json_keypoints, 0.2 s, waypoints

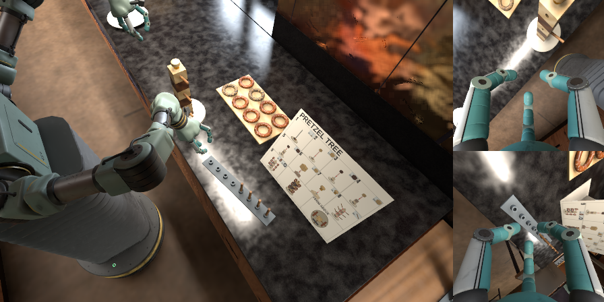R 596 -207 1058, 37 -29 -88, 47 -76 44, 33, tips 0 -24 146, 22 12 147, -21 13 147. L 584 237 1278, 23 -15 -96, -36 -93 6, 45, tips 0 31 147, 26 -15 146, -26 -15 147. Base. Camera 395 -675 1888, 27 41 -87, 84 -54 1
{"right": {"points": [551.7, -172.5, 1163.8, 583.3, -186.6, 1045.9, 608.5, -227.4, 1069.6], "thumb": [0.0, -24.3, 146.1], "index": [21.8, 12.5, 146.8], "middle": [-21.1, 12.7, 147.0]}, "left": {"points": [556.1, 254.7, 1393.4, 572.1, 206.6, 1279.9, 595.2, 267.2, 1276.1], "thumb": [0.0, 30.5, 146.6], "index": [26.5, -15.3, 146.3], "middle": [-26.4, -15.3, 146.8]}, "base": [0.0, 0.0, 0.000]}

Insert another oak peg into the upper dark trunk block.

{"right": {"points": [586.9, -236.2, 1165.1, 607.1, -254.7, 1045.2, 622.9, -300.8, 1066.9], "thumb": [0.0, -24.8, 145.7], "index": [21.8, 12.7, 146.6], "middle": [-21.0, 12.8, 147.0]}, "left": {"points": [556.3, 254.3, 1393.5, 572.2, 206.3, 1279.8, 595.4, 267.2, 1276.1], "thumb": [0.0, 30.8, 146.6], "index": [26.4, -15.3, 146.2], "middle": [-26.2, -15.3, 146.9]}}
